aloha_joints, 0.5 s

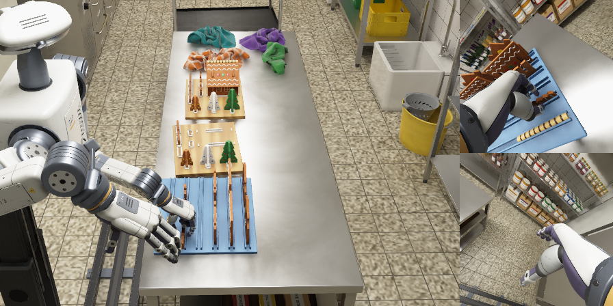R joints 52 117 -26 108 113 -74 5, 365 -507 1430, 0 0 -100, 100 0 0, 96, tips 15 -12 123, 21 106 124, 4 106 125, -13 107 122, -28 104 102. L joints -10 13 -35 114 -18 -69 40, 387 83 896, -1 0 -100, -100 -1 1, 11, tips 15 -28 124, 15 -65 125, 6 -43 74, -10 -40 66, -21 -39 60. Torso joints 899. Base. Camera 511 -1254 2189, 1 81 -59, 100 -1 1
[-0.176, 0.221, -0.605, 1.982, -0.319, -1.204, 0.703, 0.11, 0.015, -0.028, 0.124, 0.015, -0.065, 0.125, 0.006, -0.043, 0.074, -0.010, -0.040, 0.066, -0.021, -0.039, 0.060, 0.910, 2.048, -0.462, 1.891, 1.971, -1.287, 0.089, 1.00, 0.015, -0.012, 0.123, 0.021, 0.106, 0.124, 0.004, 0.106, 0.125, -0.013, 0.107, 0.122, -0.028, 0.104, 0.102, 0.899, 0.000, 0.000, 0.000]

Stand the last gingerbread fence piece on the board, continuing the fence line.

[-0.181, 0.221, -0.604, 1.979, -0.326, -1.197, 0.709, 0.06, 0.015, -0.031, 0.125, 0.015, -0.060, 0.125, 0.006, -0.043, 0.074, -0.010, -0.040, 0.066, -0.021, -0.039, 0.060, 0.909, 2.047, -0.461, 1.891, 1.970, -1.287, 0.089, 1.00, 0.015, -0.012, 0.123, 0.021, 0.106, 0.124, 0.004, 0.106, 0.125, -0.013, 0.107, 0.122, -0.028, 0.104, 0.102, 0.899, 0.000, 0.000, 0.000]
